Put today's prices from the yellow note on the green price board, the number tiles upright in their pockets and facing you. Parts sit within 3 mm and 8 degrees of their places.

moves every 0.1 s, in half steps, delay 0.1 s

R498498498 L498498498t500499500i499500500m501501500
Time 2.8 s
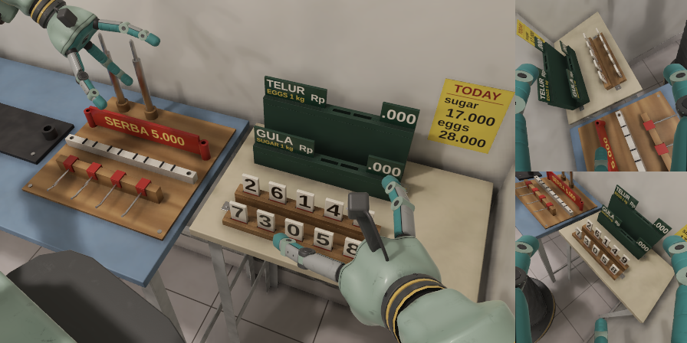C547 R522616325481557580598520509142t500418647i571541647m429541647e518557214 L435625425572563471461503408142t500582647i571459647m429459647e343628411

R497496495 L498498498500498502500t500491500i492505500m508505500
R493492493498498500500 L499498496501494504500t500488500i490506500m510506500
R490488490496494501500e496496501 L499498496501488506500t500489500i490506500m510505500
R484486487492492501500e494494501 L499500496503484509500t500492500i491505500m510505500
R478482484490490500500e492494499 L495508495502480513500t500494500i490506500m510505500
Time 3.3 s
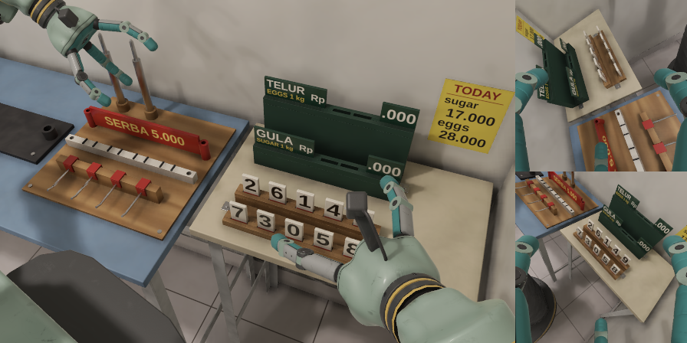C547 R522616325480558579597520510142t500418647i571541647m429541647e517557214 L435625425571565473463502407125t500571647i561465647m439465647e343627411

R471478479488486500500e490494498 L491516492501478516500t500495500i490506500m510506500
R466476476486484500500e493498495 L483538491501478516500t500495500i490505500m509506500
R460476475486480500500e499504494 L475562490504482515500t500493500i490506500m510506500
R461480477490482500500e501506492 L470580487503488509500t500492500i490506500m510506500
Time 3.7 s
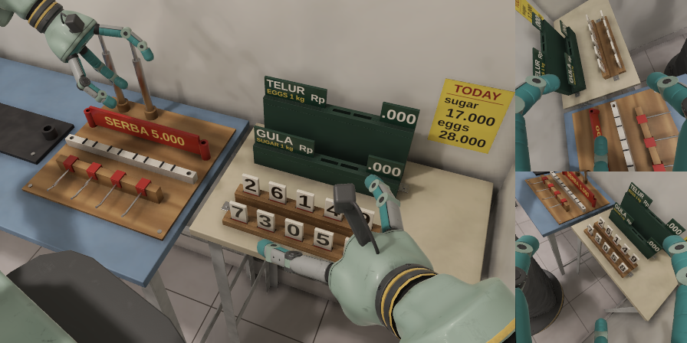C547 R517613322474563574596521516142t500418647i571541647m429541647e515556213 L434628424568571483475500403102t500563647i550471647m450471647e341626410

R465484480494486499500e499504496 L470584487t500492500i490506500m510506500
R470486485498490500500 L476582488500496498500t500492500i490506500m510506500
R474488487498492500500 L482578489501496496500t500491500i490506500m510506500
R477488490 L486574489499494496500t500491500i490506500m510506500
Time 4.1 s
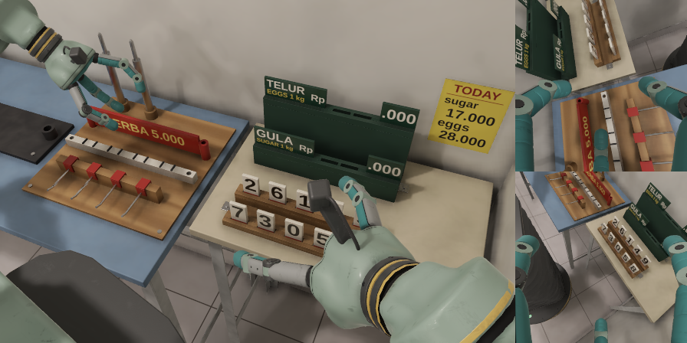C547 R511610318468566568595521523142t500418647i571541647m429541647e514557211 L429643423567573487480501402078t500554647i538478647m462478647e332630405

R481488491500496498500 L490572490499494496500t500489500i495503500m505503500
R481486491 L493566491499492496500t500488500i495503500m505503500
R484486489 L495560491499492494500t500488500
R484488489 L497554491499490496500t500495499i492505498m508505498
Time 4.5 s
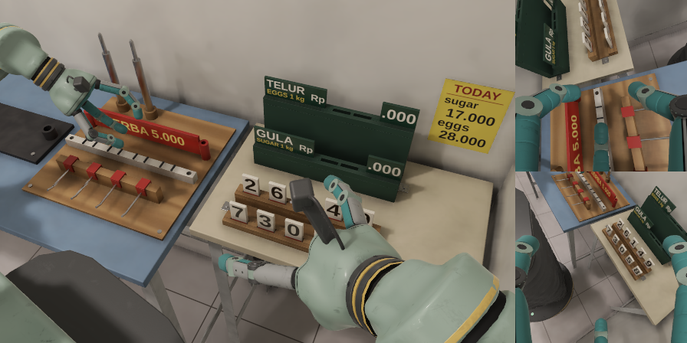C547 R507608317467567567594521526142t500418647i571541647m429541647e512557210 L427655421569571489484501401056t500541647i530483647m470483647e325632400

R485488491 L499548492499490496500t500486495i480511491m520511491
R487490492 L501540494501492496500t500497500i501499500m499499500
R489490494 L501532494501492496500
R491490494 L501526496500492498500t500504502
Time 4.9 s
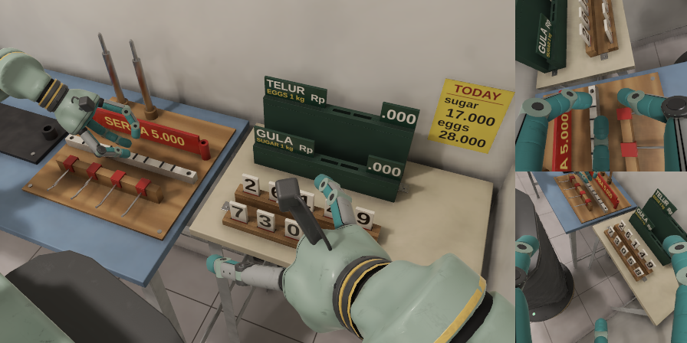C547 R505607316467567567594521526142t500418647i571541647m429541647e510556208 L427664420572569493489500401028t500528644i517490643m483490643e321633397

R493490495 L501522494498492498500
R495492495e507508497 L501516496
Re509508497
L500502498
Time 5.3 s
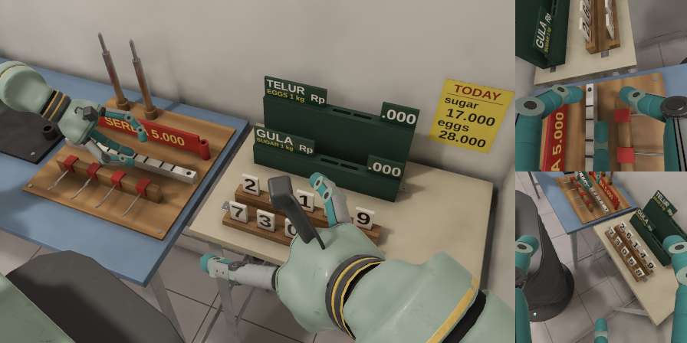C547 R504605315467567567594521526142t500418647i571541647m429541647e509556207 L428669420573568495494500400047t500532646i527484647m473484647e320634395

hold
hold
hold
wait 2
R499496496 L498496498
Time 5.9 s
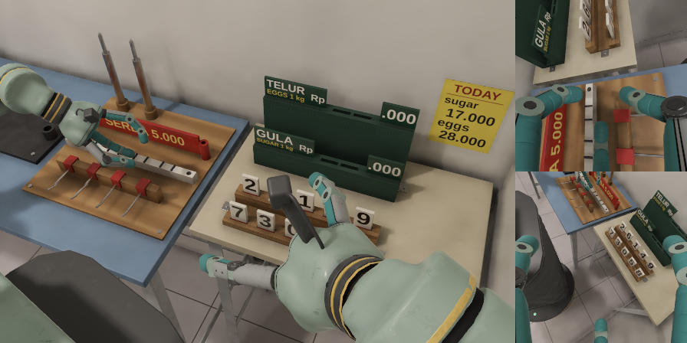C547 R504605315467567567594521526142t500418647i571541647m429541647e510557207 L428670420573568495494500400047t500532646i528484647m472484647e320634395

R499496494 L498494498
hold
hold
hold
hold
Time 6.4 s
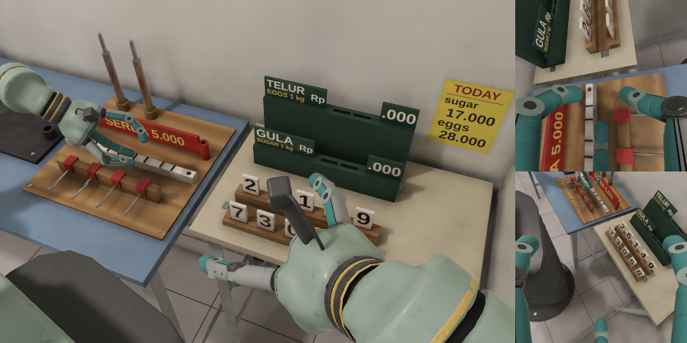C547 R503605315467567567594521526142t500418647i571541647m429541647e510557207 L428669420573568495494500400047t500532646i528484647m472484647e320634395

hold
R498498498 Le499484504
Le499472506
Le497466506
Le501470506
hold
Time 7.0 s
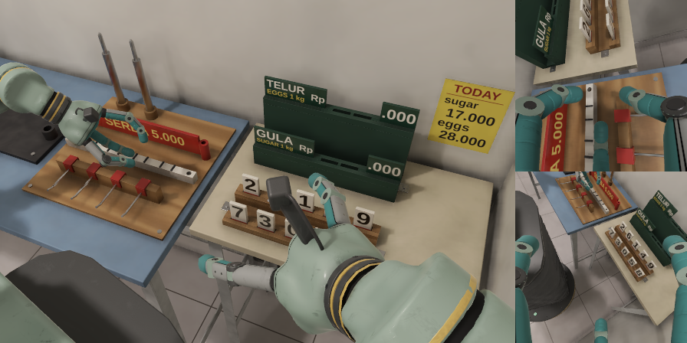C547 R503605315467567567594521526142t500418647i571541647m429541647e510558207 L428669420573568495494500400048t500532646i528484647m472484647e320630396

Le499478504
hold
Le499476504
hold
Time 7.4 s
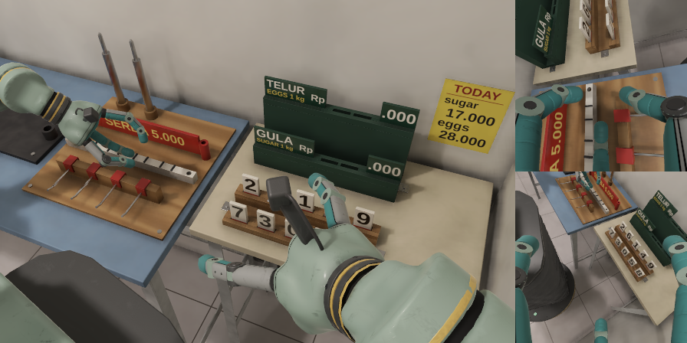C547 R503605315467567567594521526142t500418647i571541647m429541647e510558207 L428669420573568495494500400048t500532646i528484647m472484647e319626396

hold
hold
hold
hold
B502499494
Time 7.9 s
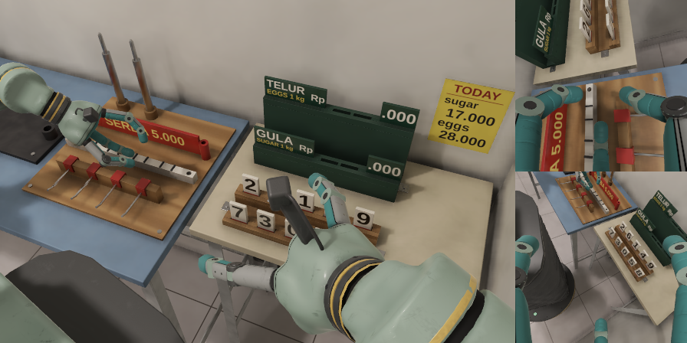C547 R503605315467567567594521526142t500418647i571541647m429541647e510557207 L428669420573568495494500400048t500532646i528484647m472484647e319624397

B506498480
B512497462
L504498499 B517495447
B521493437
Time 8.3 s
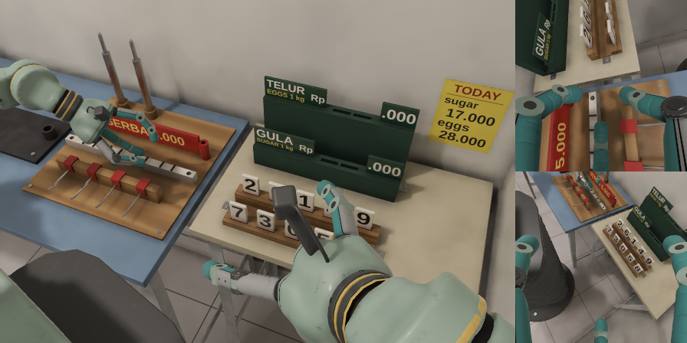C547 R506605311471567569596520521142t500418647i571541647m429541647e507557203 L436669420573568492489500401048t500532646i528484647m472484647e327624403

B523493432
B522493433
B519494439
B516495451
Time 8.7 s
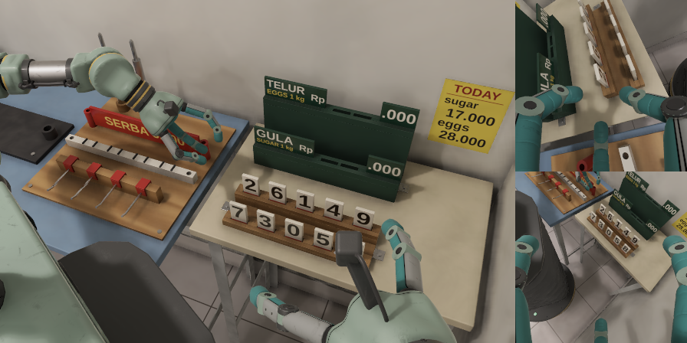C547 R518605300484567573598521502142t500418647i571541647m429541647e498557193 L470669420570568478470499405048t500532646i528484647m472484647e359624423

B511497467
B505498485
R496496499500498500500
hold
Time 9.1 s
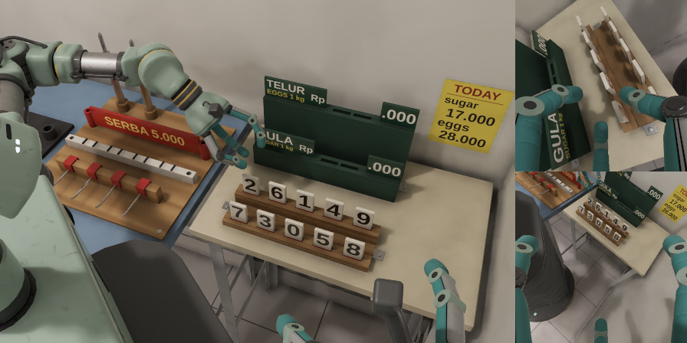C547 R523605291492567574597521492142t500418647i571541647m429541647e491558187 L488669416567568471460500408048t500532646i528484647m472484647e377624431

hold
hold
hold
hold
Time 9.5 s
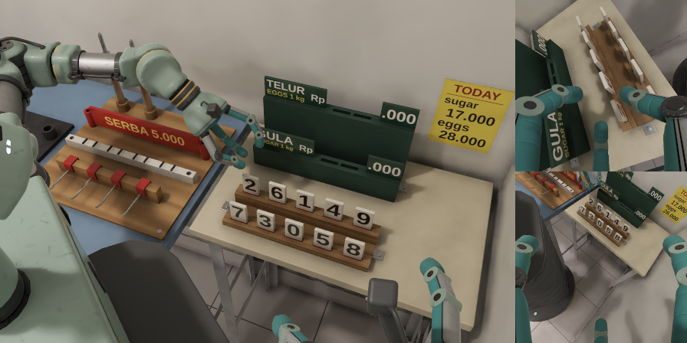C547 R522605291491567574598521493142t500418647i571541647m429541647e492558188 L487669416567568471460500408048t500532646i528484647m472484647e377624431

hold
R496498497
hold
hold
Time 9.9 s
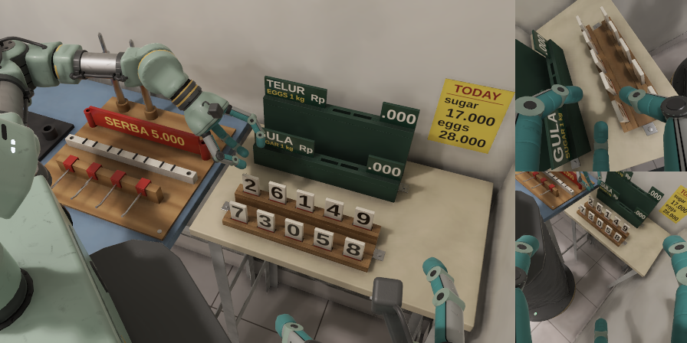C547 R523605292491567574598521493142t500418647i571541647m429541647e492558188 L487669416567568471460500408048t500532646i528484647m472484647e377624431

hold
L500532498t500497500i497502500m503502500
L500566498t500495500i496503500m504503500
L498588498i496503500m504503500
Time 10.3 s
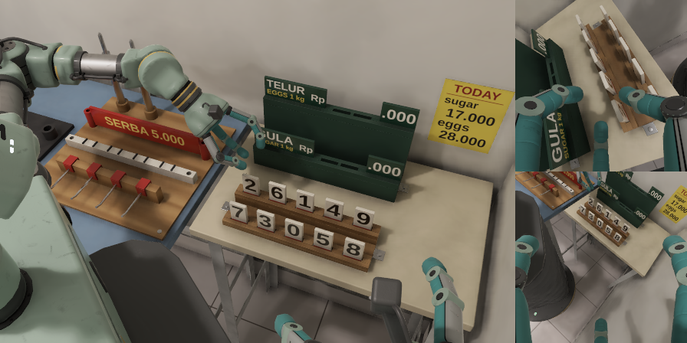C547 R522605292491567574598521493142t500418647i571541647m429541647e492558188 L487672416567568471460500408045t500530646i527485647m474485647e377624431

L498586498t500496500i496502500m504503500
L498570500t500496500i495502500m505502500
L498552500t500496500i495502500m505502500
L498530498t500496500i496503500m505502500
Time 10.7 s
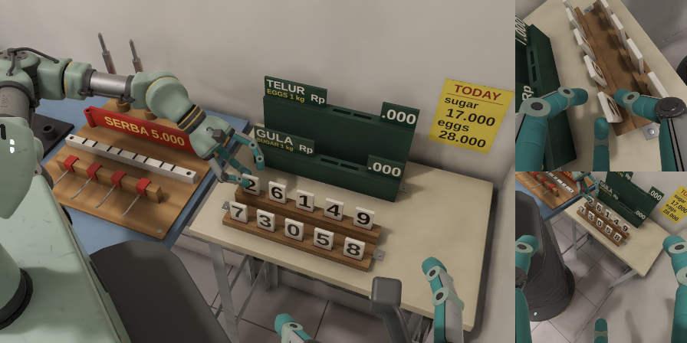C547 R522605292491567574598521493142t500418647i571541647m429541647e492558188 L487686416567568471460500408033t500525646i521487647m479488647e379629431

L498512498t500496500i496503500m504503500
Lt500496500i496503500m504503500
Lt500496500i495502500m504503500
Lt500496500i495502500m505503500
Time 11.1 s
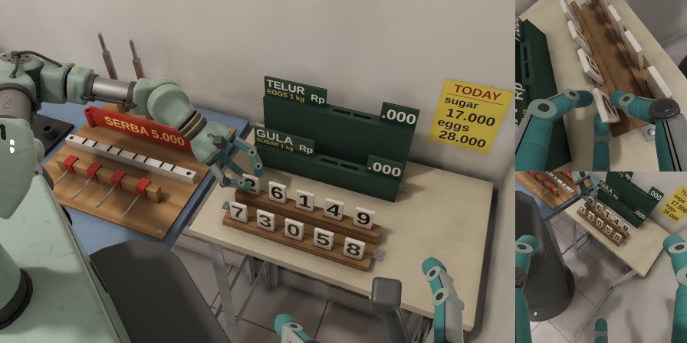C547 R522605292491567574598521493142t500418647i571541647m429541647e492558188 L487689416567568471460500408022t500520646i517491647m484491647e379631431

Lt500496500i495503500m505503500
Lt500496500i495503500m505503500
Lt500496500i495503500m505503500
Lt500501500i495503500m503502500
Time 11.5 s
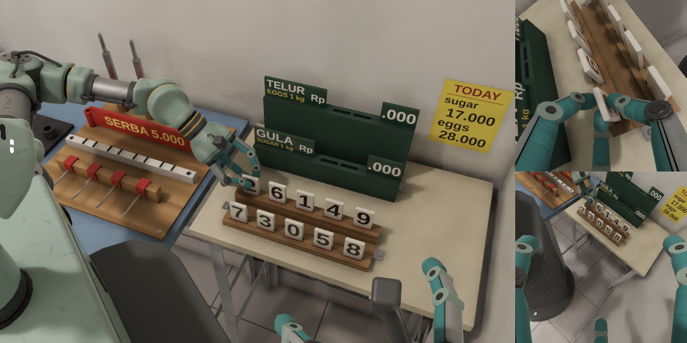C547 R522605292491567574598521493142t500418647i571541647m429541647e492558188 L487689416567568471460500408012t500516647i511493647m489493647e379631431

Lt500501500i495503499m500500499
Lt500496498i496503497m505503497
Lt500484493i486509490m517510489
L498490498t500475486i477515480m527516479
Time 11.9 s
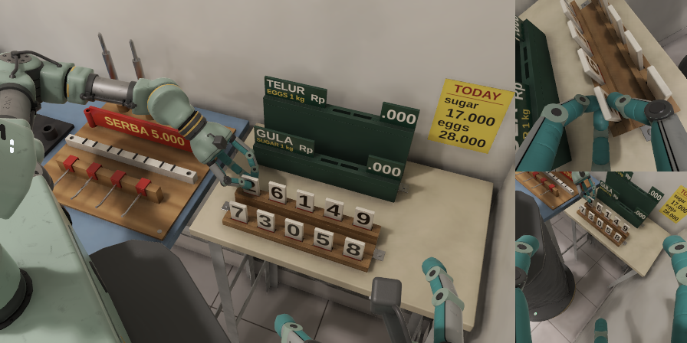C547 R522605292491567574598521493142t500418647i571541647m429541647e492558188 L487689416567568471460500408006t500516647i507495646m492495646e379631431

L498472498t500473483i474517476m528518476
L506452503i472517475m527517476
L520434512t500475484
L542424525
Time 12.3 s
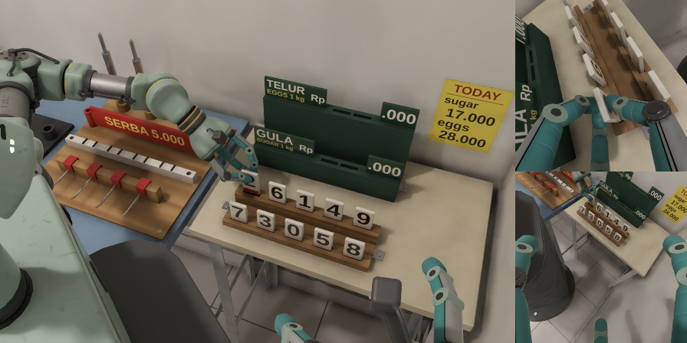C547 R522605292491567574598521493142t500418647i571541647m429541647e492558188 L487684417567568471460500408002t500513646i506495645m495495645e379629431

L565418537t500476485
L583418551
L592418554
L595420559
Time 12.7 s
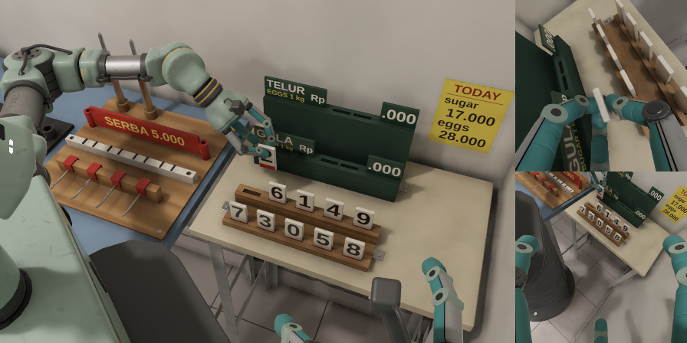C547 R522605292491567574598521493142t500418647i571541647m429541647e492558188 L499671424567568471460500408002t500513646i505495645m495495645e387630433

L595422559i473515476
L597426559t500481488
L599430560t500505503i502497502m498498502
L599438560t500502503i499499502m501499502
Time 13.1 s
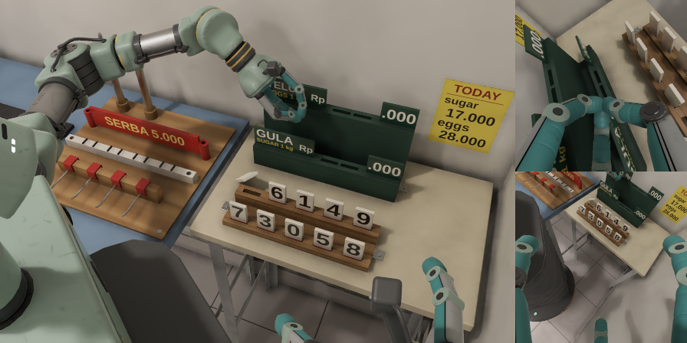C547 R522605292491567574598521493142t500418647i571541647m429541647e492558188 L515658434567568470460499408000t500508643i505499644m495498644e405631436

L599446560m501500502
L590464556t500497501i496501501m503501501
L575486547t500496500
L555510534t500495500
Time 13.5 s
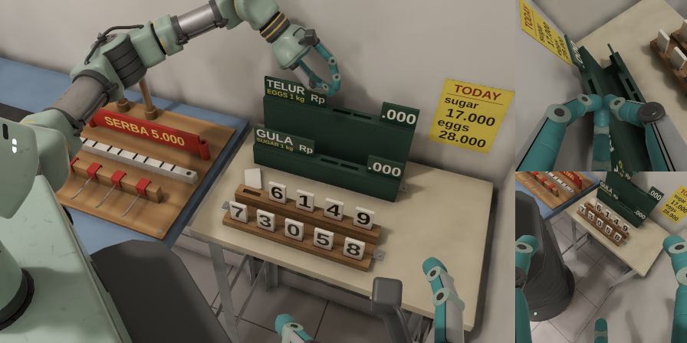C547 R523605292491567574598521493142t500418647i571541647m429541647e492558187 L532650444567568470460499408000t500510647i507497648m494497648e427626436

L531526520t500497498i494502497m505502497
L513526508t500495498i492504496m508504496
L502518502
Lt500495498i493504496m507504496
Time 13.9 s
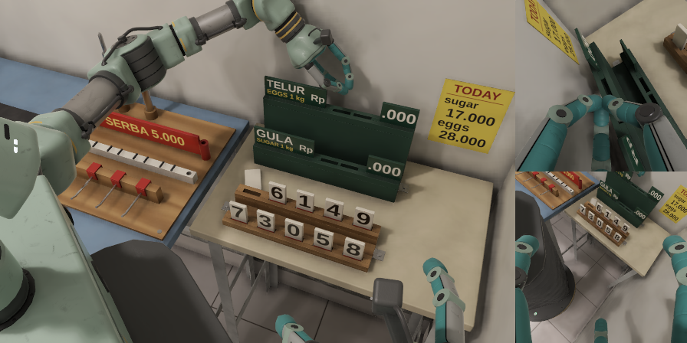C547 R523605292491567574598521493142t500418647i571541647m429541647e492558187 L538654448567568471460500408000t500509647i506497648m494497648e436626434

hold
hold
L484490497494498497500
L468482499487496494500
L450474498479494490500m506503496
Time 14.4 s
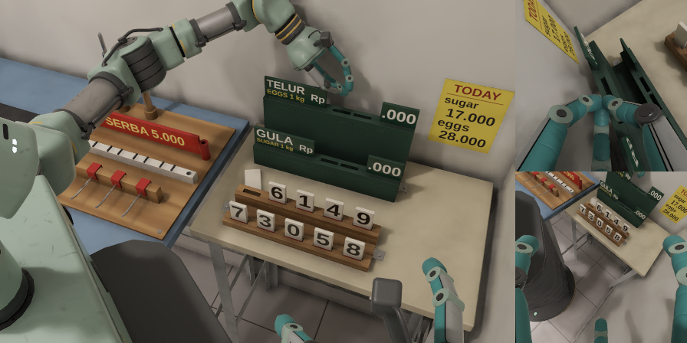C547 R523605292491567574598521493142t500418647i571541647m429541647e492558187 L538655448567568470460499408000t500508647i506497648m494497648e436627434

L438468496473494489500i494503496
L431462490468492486500
L427456488464492486500
L428454482462490483500
